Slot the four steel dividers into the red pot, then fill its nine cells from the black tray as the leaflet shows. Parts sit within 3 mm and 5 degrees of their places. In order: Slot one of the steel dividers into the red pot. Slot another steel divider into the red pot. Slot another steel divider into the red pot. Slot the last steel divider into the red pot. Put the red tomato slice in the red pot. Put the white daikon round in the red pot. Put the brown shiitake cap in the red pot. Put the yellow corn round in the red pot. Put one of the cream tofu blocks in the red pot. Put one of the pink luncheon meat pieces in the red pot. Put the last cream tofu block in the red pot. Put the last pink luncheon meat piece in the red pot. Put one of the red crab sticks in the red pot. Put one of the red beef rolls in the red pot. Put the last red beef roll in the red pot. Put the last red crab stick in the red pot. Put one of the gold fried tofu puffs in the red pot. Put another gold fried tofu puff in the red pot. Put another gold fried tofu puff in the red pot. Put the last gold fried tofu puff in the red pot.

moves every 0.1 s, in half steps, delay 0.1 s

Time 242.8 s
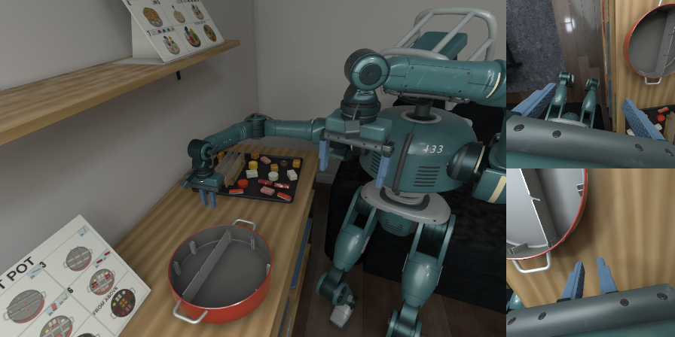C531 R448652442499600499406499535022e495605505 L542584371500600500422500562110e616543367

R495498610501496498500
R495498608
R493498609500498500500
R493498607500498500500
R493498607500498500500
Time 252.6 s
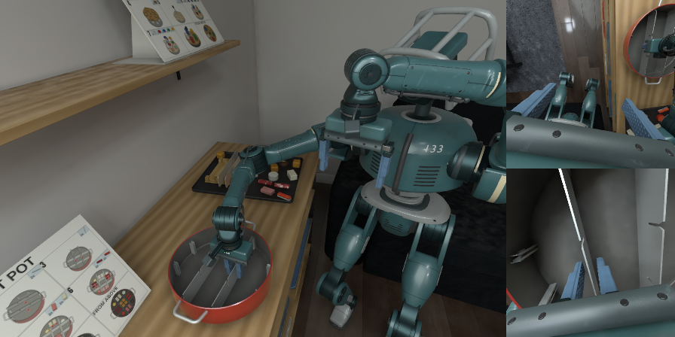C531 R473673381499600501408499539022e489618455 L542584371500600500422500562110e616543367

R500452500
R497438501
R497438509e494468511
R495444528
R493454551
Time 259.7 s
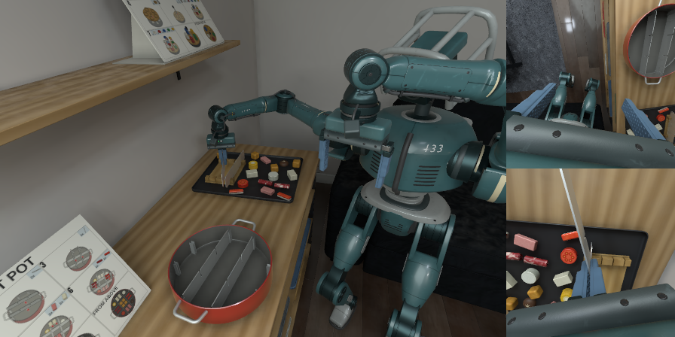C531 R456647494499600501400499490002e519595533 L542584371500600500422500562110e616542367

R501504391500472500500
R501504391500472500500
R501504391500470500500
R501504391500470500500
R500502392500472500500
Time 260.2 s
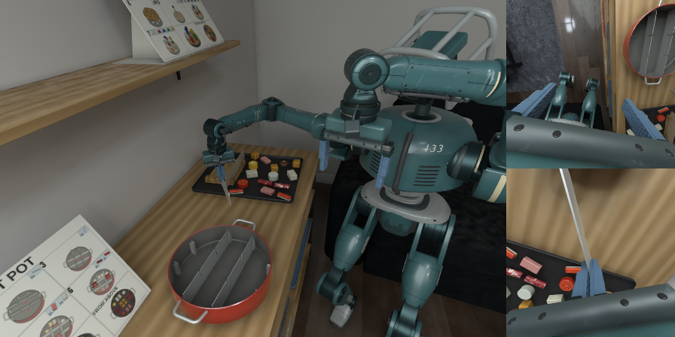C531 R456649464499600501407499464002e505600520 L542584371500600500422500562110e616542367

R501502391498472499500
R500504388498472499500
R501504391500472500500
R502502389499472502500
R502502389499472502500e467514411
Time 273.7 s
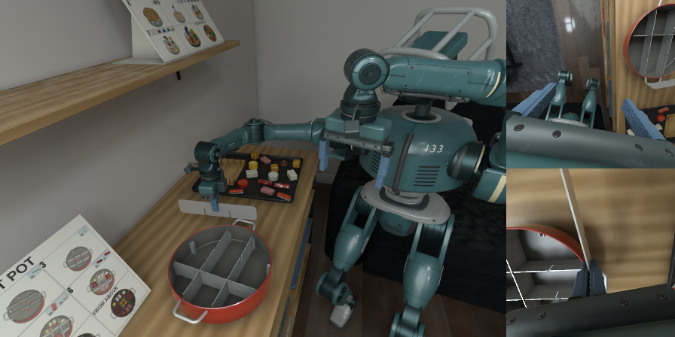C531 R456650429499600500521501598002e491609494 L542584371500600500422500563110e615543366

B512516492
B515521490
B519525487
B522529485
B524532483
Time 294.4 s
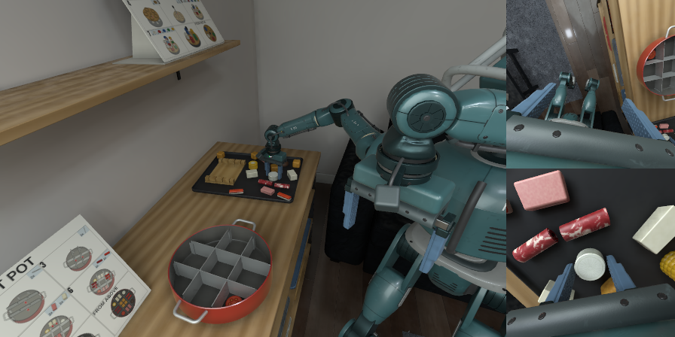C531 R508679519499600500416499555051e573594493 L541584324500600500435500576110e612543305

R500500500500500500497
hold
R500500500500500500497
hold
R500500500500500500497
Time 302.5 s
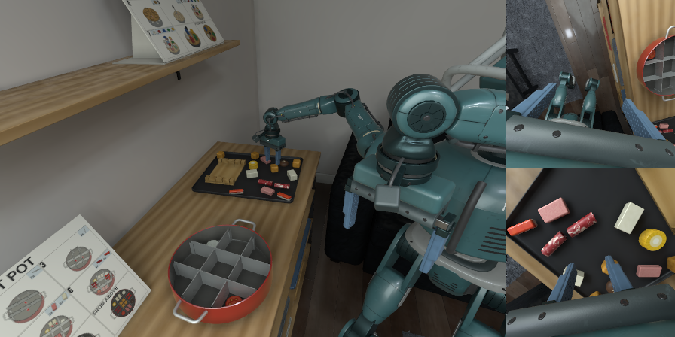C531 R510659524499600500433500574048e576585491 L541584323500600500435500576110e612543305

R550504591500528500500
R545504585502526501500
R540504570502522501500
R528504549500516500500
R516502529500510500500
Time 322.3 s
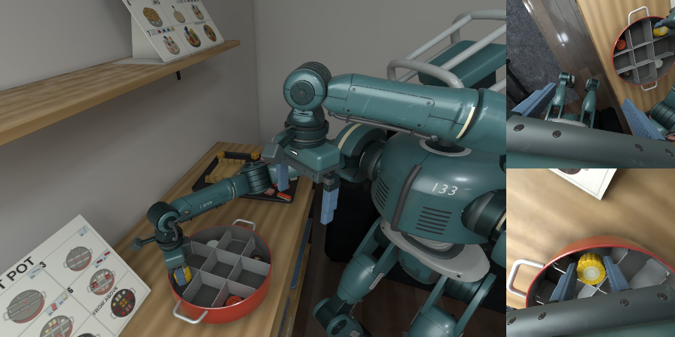C531 R434667375499600499462500593044e491619425 L514584351500600500446500584110e582542323

R500544500
R500534500
R500518500
hold
hold
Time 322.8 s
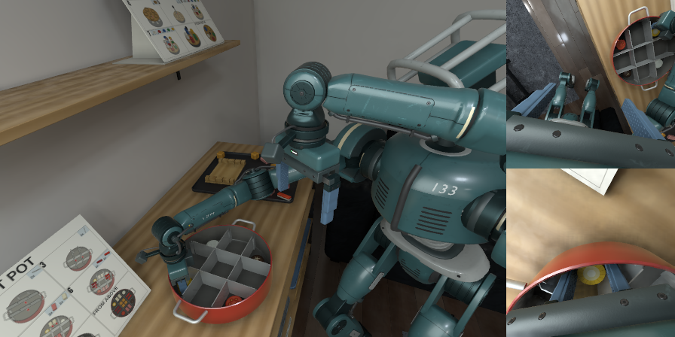C531 R434676375499600499462500593044e492622424 L514584351500600500446500584110e582542323

R500502500500500500504
hold
R500488500
R500462500
R500438500
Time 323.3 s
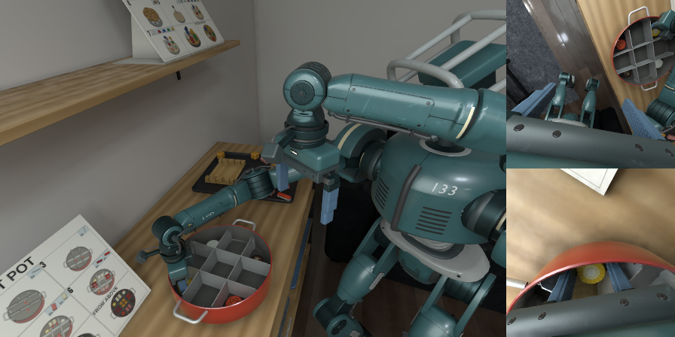C531 R434673375499600499462500593048e492621425 L514584351500600500446500584110e582542323

R500426500
R503430509500498500500
R507442523500494500500
R514456547500488500500
R523468569501482498500
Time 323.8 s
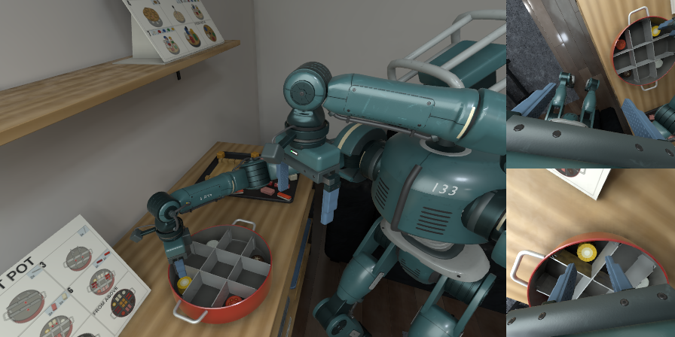C531 R436656380498600499458500591048e490615433 L514584351500600500446500584110e582542323

R529480588501478498500
R532490599500474500500
R535498603500472500500e521516606
R534504604501472498500
R533506604501474498500
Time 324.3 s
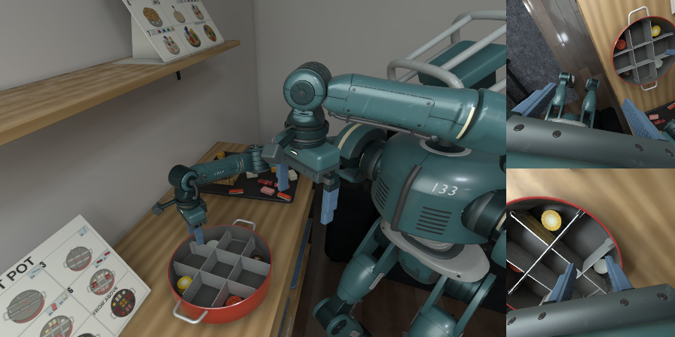C531 R444654406498600499438500578048e494618461 L514584351500600500446500584110e582543323

R534506604499474497500
R535506603499474497500
R533506602501474498500
R533506602500474500500
R534506604500474500500
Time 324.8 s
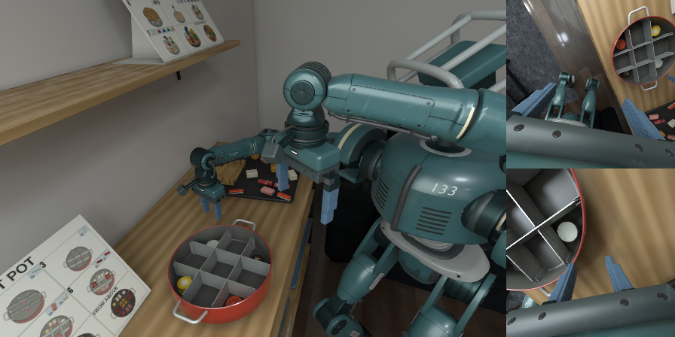C531 R454656434499600499421500561048e508613486 L514584351500600500446500584110e582543323

R533504602501474498500
R533504602501474498500
R533506602500474500500
R533506602500474500500
R534504604500472500500
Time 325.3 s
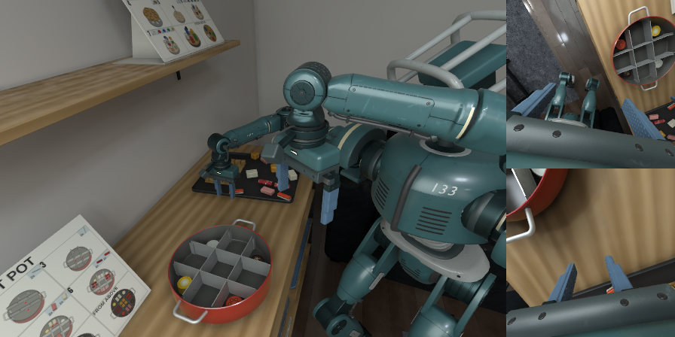C531 R463657462500600499408500540048e526597503 L514584351500600500446500584110e582543323

R533504602500474500500
R534504604500474500500
R534506604500474500500
R533506604500472500500
R533506602500472500500e547482512
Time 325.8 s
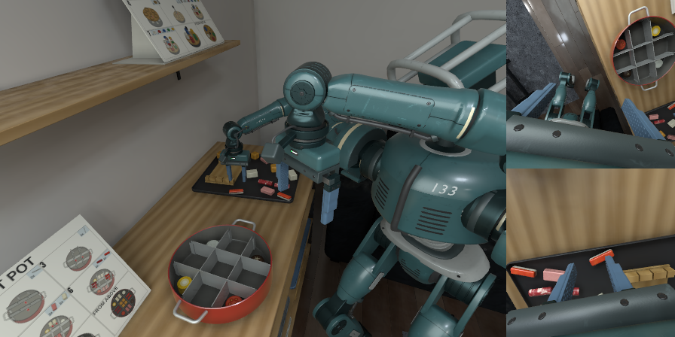C531 R472659490500600499401500516048e543583508 L514584351500600500446500584110e582543323

R533504602502474501500e543490510
R535504603502474501500
R534506600500474500500
R531506595500474500500
R525504582500478500500
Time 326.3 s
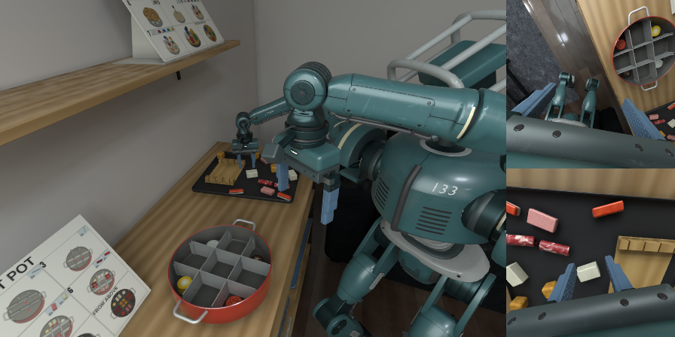C531 R481661517499600500400499492048e552582510 L514584351500600500446500584110e582543323

R519502557501484498500
R512502534503490499500
hold
hold
R500500500
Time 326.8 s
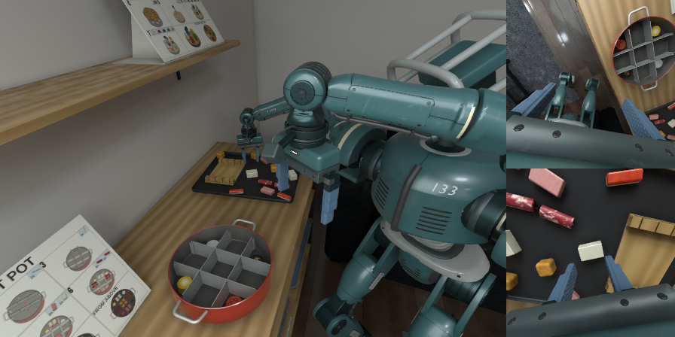C531 R483661526500600500401500484048e554582510 L514584351500600500446500584110e582542323

hold
R500508500500500500515
R500524500
R498536499
R498542499
R500544500
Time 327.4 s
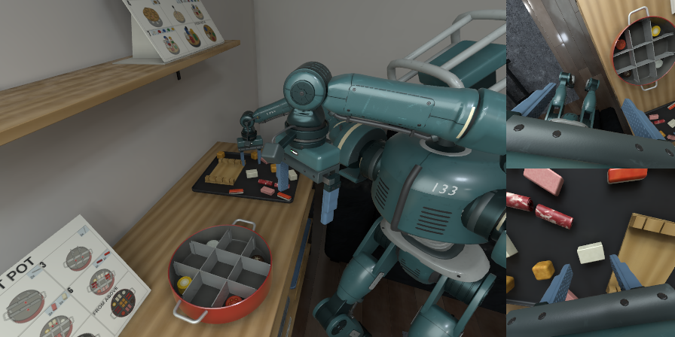C531 R483667526500600500401500483063e552584510 L514584351500600500446500584110e582542323

R501544503
R500542500
R500536500
R500526500
hold
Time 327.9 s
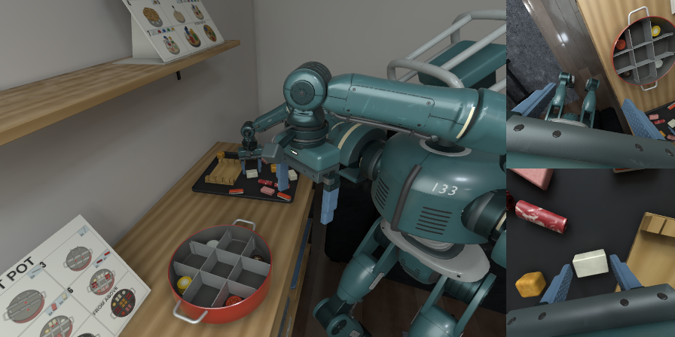C531 R483677526500600500401500484063e548587510 L514584351500600500446500584110e582542323

hold
hold
R500500500500500500497
R500500500500500500496
R500500500500500500497
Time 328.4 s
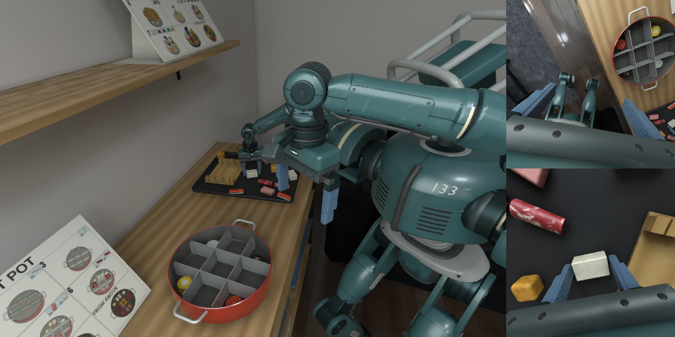C531 R483678526500600500401500484059e548587510 L514584351500600500446500584110e582542323

hold
R500500500500500500497
hold
R500500500500500500497
hold
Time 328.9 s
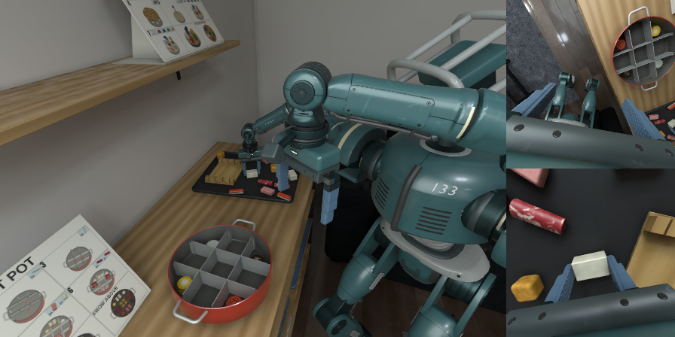C531 R483678526500600500401500484052e548587510 L514584351500600500446500584110e582542323

R500500500500500500497
hold
hold
R500500500500500500497
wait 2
R500498500
R500496500500500500497
R500492500500500500496
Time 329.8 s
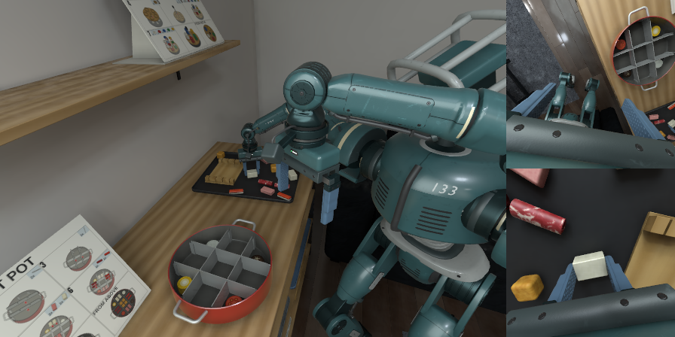C531 R483678526500600500401500484047e548587510 L514584351500600500446500584110e582542323

R502486501500500500508
R502470501500500500508
R500448500e518490502
R497430495e521484501
R494422485500502500500e520478498
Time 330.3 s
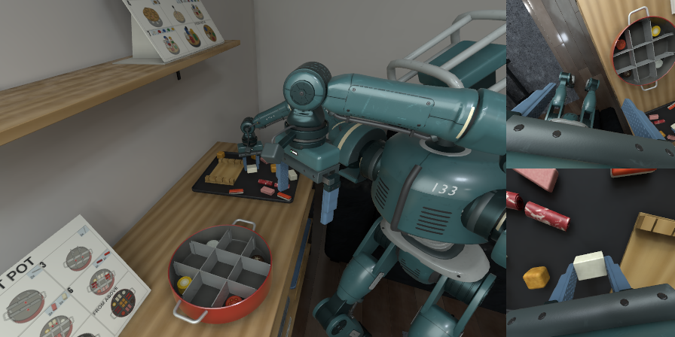C531 R483667526500600500401500484045e552584510 L514584351500600500446500584110e582543323

R490428467501504498500e511482498
R484440448501508498500e503486497
R476456428498510499500e491488495
R471470410498512499500e481492494
R468486401500512500500e470502494
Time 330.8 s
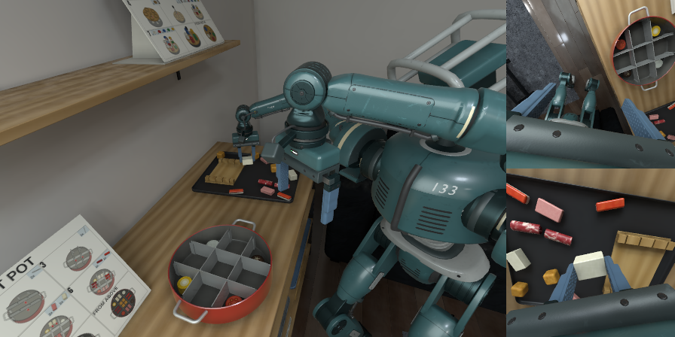C531 R478652510500600500400500491045e552580509 L514584351500600500446500584110e582542323

R466498396500512500500
R464504393498514499500
R466506396498514499500
R466506396499514502500
R466506396499514502500
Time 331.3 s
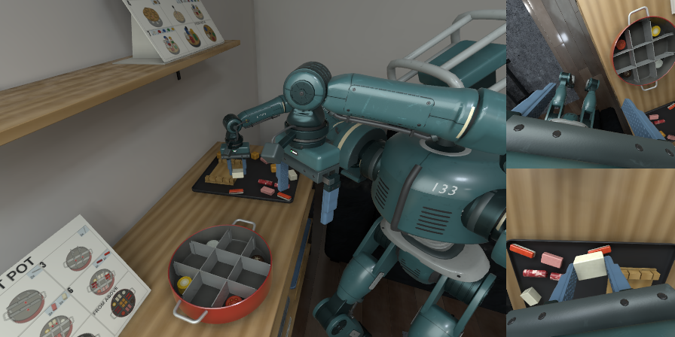C531 R469653482500600500400500504045e539585507 L514584351500600500446500584110e582542323

R466506396500512500500
R466506396500514500500
R466506396500514500500
R466506396500514500500
R466506396499514502500
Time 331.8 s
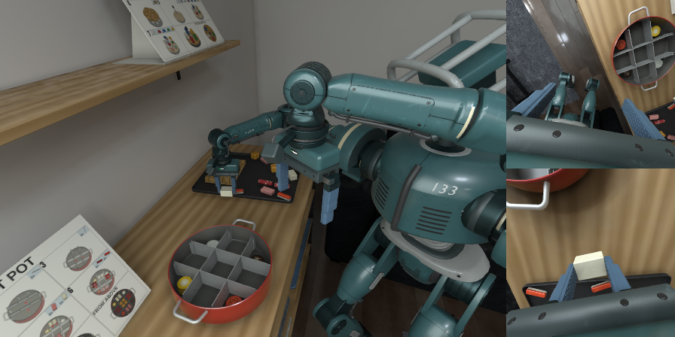C531 R460654453500600500401500516045e520603499 L514584351500600500446500584110e582542323

R467506396499512502500e431568435
R467506396500512500500
R466506396500514500500
R466508396500514500500
R467506396499512502500
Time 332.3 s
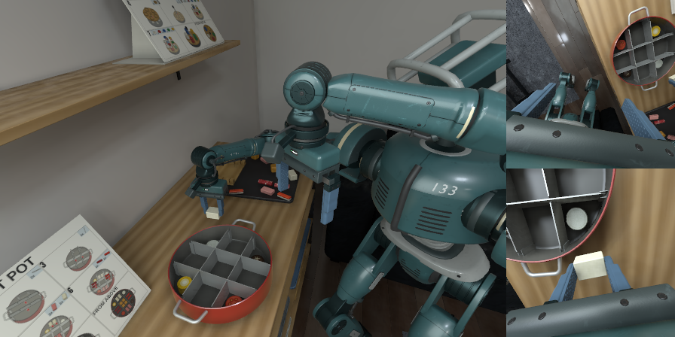C531 R451656425500600500404500529045e502619477 L514584351500600500446500584110e582542323

R467506398499512502500
R469506403499512502500
R473504417499510502500
R480502440499508502500
R488502466
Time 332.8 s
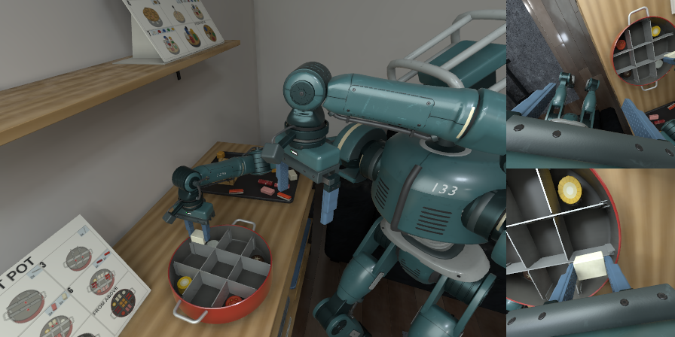C531 R443657401499600500408499538045e493622455 L514584351500600500446500584110e582542323

R496502486
hold
hold
hold
R499518502
R500538500
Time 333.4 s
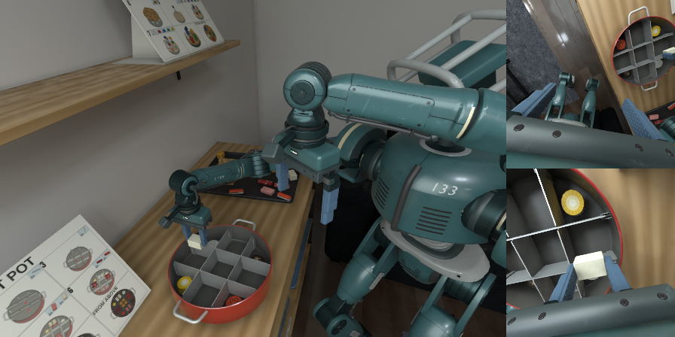C531 R443657399499600499408499539045e493622454 L514584351500600500446500584110e582542323

R500550500
R500554500
R500556500
R500554500
R500544500
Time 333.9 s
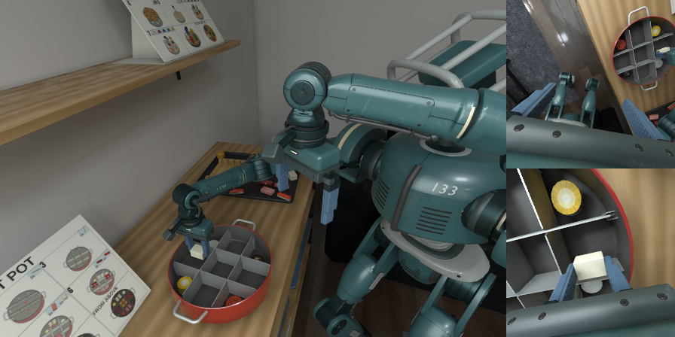C531 R443671399499600499408499539045e495627454 L514584351500600500446500584110e582542323

R500532500
R500516500
hold
hold
R500502500501502498510
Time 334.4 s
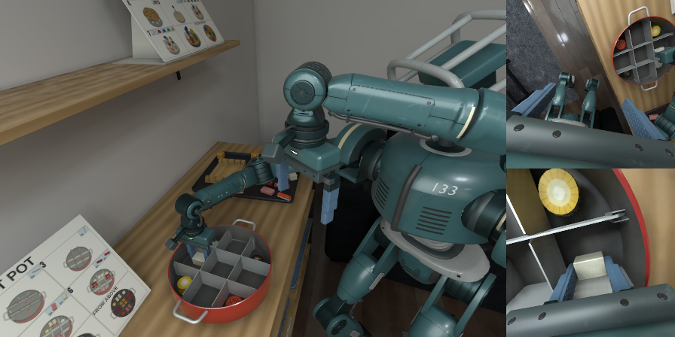C531 R443677399499600499408499539045e495629454 L514584351500600500446500584110e582542323

R500502500501502498508
R500500500500500500500
hold
R500496500
R500476500
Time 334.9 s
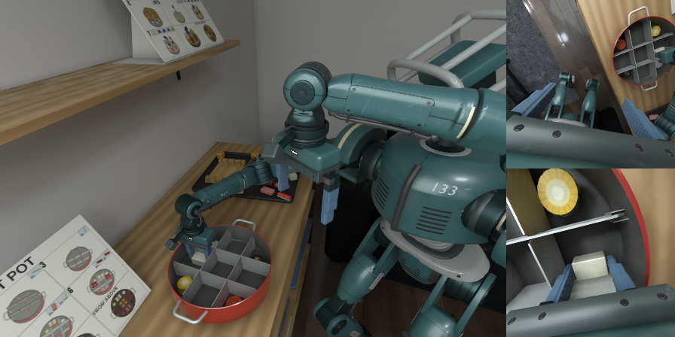C531 R443677399499600499408500539053e495629454 L514584351500600500446500584110e582542323

R500450500
R500430500
R501424503
R506432515
R511448531500502500500
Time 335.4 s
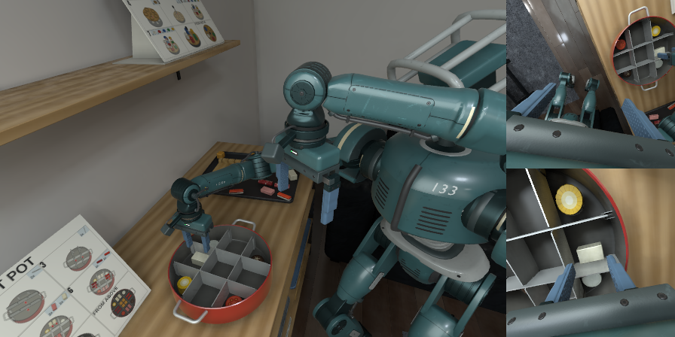C531 R443660401499600499408499539053e494623455 L514584351500600500446500584110e582542323

R521462558500506500500e513474561
R530472580499510502500e526474587
R536482594497510501500
R538494599498510499500
R538500601498510499500
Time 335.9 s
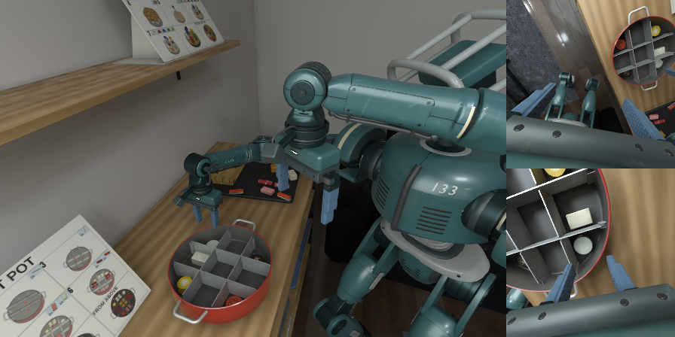C531 R451654422498600498411499546053e502617477 L514584351500600500446500584110e582542323

R538504601500512500500
R538504601500512500500
R538504601498510499500
R538504601498510499500
R538504601500512500500
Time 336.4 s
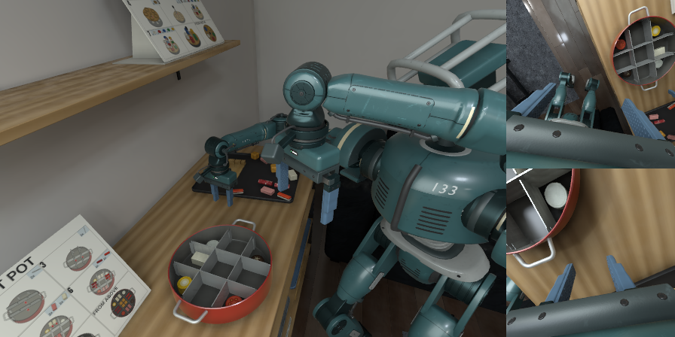C531 R461655449497600497416499555053e521602499 L514584351500600500446500584110e582542323

R538504601500512500500
R537504603497512501500
R537504603497510501500
R539504604500510500500
R538504599500512500500
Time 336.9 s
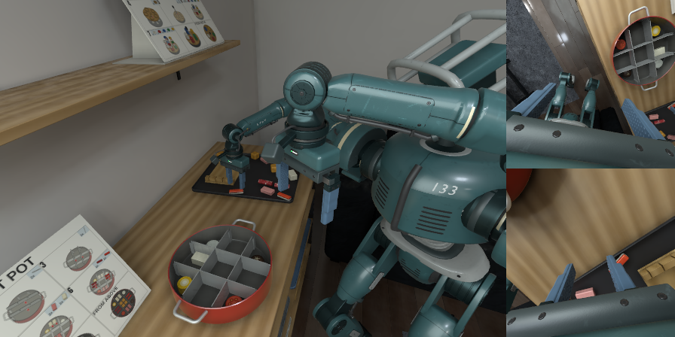C531 R472656477497600496422500563053e541583507 L514584351500600500446500584110e582542323

R538504601500512500500
R538504601499510502500
R538506601499510502500
R538506601500512500500
R538504601500512500500e538502506
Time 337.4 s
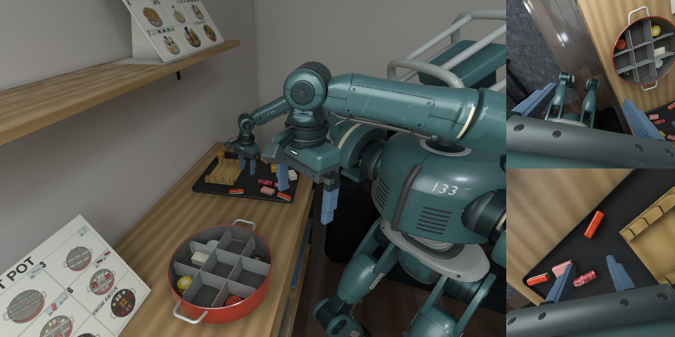C531 R482658505495600496430500571053e555576509 L514584351500600500446500584110e582542323

R538504601499510502500
R538506601497510501500
R538506601500510500500
R538504601500512500500
R539504602500512500500
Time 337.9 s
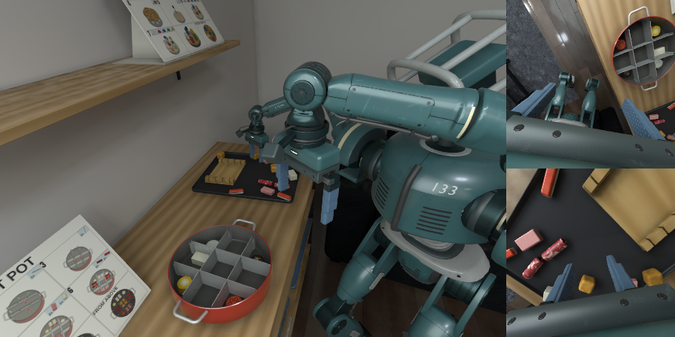C531 R492659533494600495437500578053e562579510 L514584351500600500446500584110e582542323

R538506599499510502500
R536506594499510502500
R532504587500510500500
R524504567500508500500
R516504546
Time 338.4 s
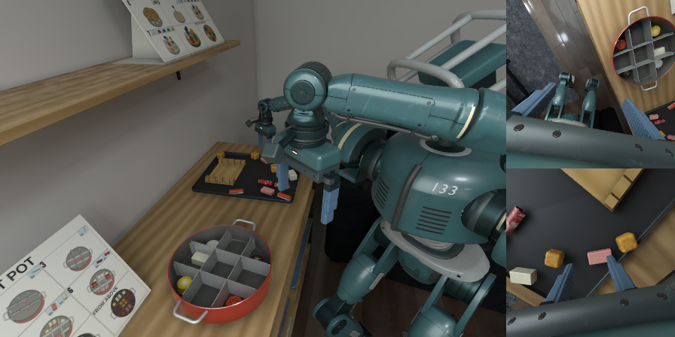C531 R501661557493600495445500583053e560586512 L514584351500600500446500584110e582542323

R509502524502502501500
hold
hold
hold
R500516500500502500513
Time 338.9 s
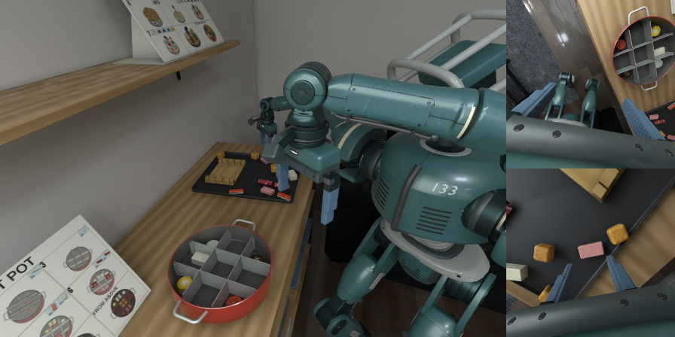C531 R502661560493600496445500584053e559587512 L514584351500600500446500584110e582542323

R500534500
R498546499500502500500
R497548501
R500548500
R500546500
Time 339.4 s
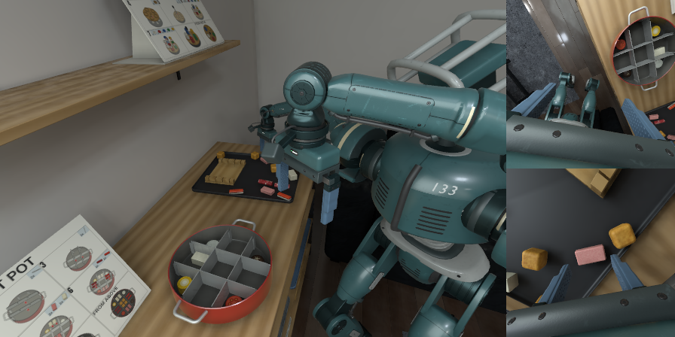C531 R502672560493600496447500585066e557592513 L514584351500600500446500584110e582542323

R498542499
R500534500
R502518501
R500506500
hold
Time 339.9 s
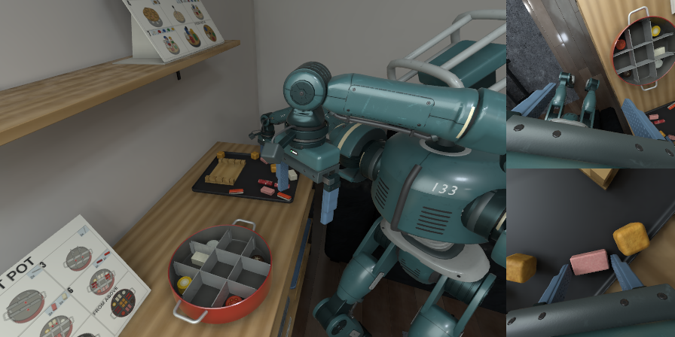C531 R502679560492600496447499585066e556596513 L514584351500600500446500584110e582542323

hold
R500498500500500500497
R500498500500500500496
hold
R500500500500500500497
hold
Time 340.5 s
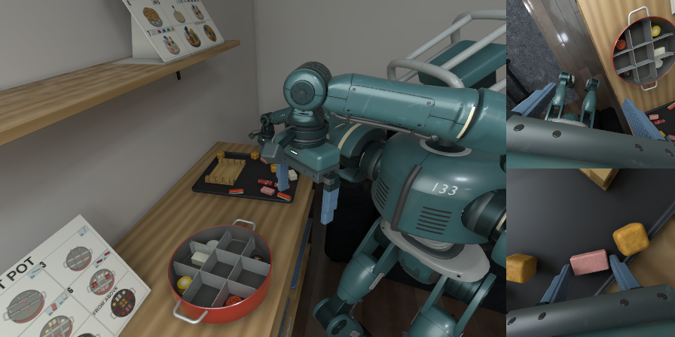C531 R502679560492600496447499585059e556596513 L514584351500600500446500584110e582542323

R500500500500500500497
hold
R500500500500500500497
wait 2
R500496500
R500474500e508490501
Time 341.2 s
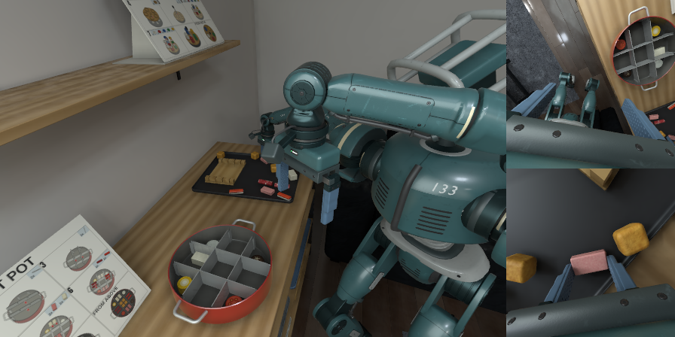C531 R502679560492600496447499585055e556595513 L514584351500600500446500584110e582542323

R500448500e517480499
R500424494
R498412487500498500500
R494420468500494500500
R491436446500492500500
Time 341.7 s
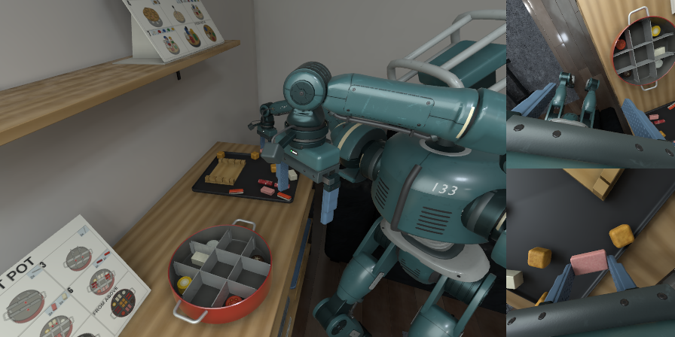C531 R501662558492600496446499584055e561585512 L514584351500600500446500584110e582542323

R484454421498488499500
R482468403498486499500
R478484396500486500500e522470491
R478496391500484500500
R479502387497484501500
